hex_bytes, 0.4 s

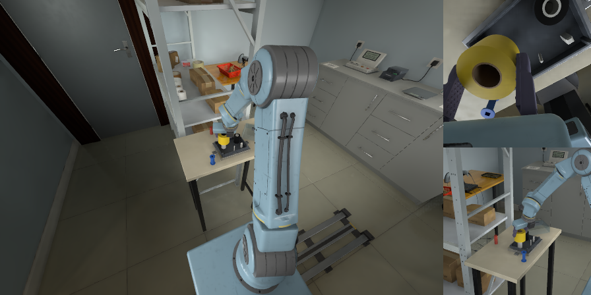R 39 516 592, 1 94 35, 100 0 -3, 56. Camera 610, 0 71 70, 100 0 0

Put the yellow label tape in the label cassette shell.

7D47F98728008008005A9
